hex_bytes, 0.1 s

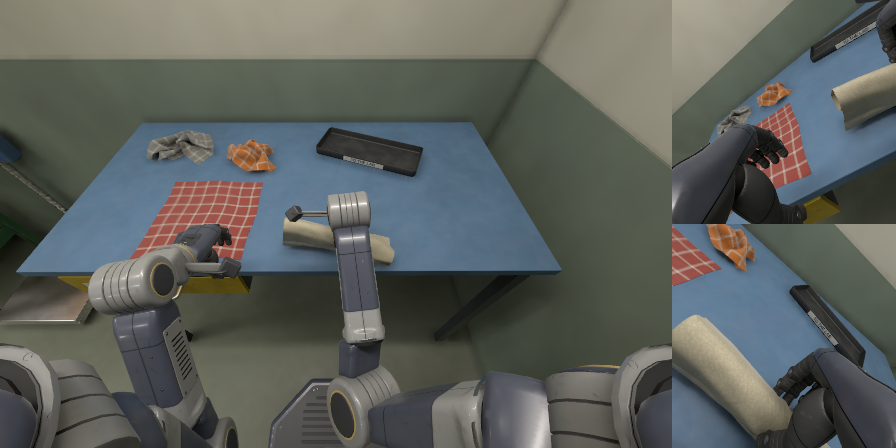R 6 535 400, 0 100 2, -1 -2 100, 39, tips 19 3 124, 23 59 127, 4 56 129, -12 47 121, -28 48 109. L -248 485 285, -1 99 17, 8 17 -98, 60, tips 15 -9 124, 21 -84 125, 4 -84 125, -13 -85 121, -28 -87 109. Base. Head 0 52. Camera 1463, 0 79 61, 100 0 0

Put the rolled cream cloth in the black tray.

7FF8347CE800800800BED80080080080080080080080080080080080080080080080080080080080080060A800800800800800800800800800800800800800800800800800800800800
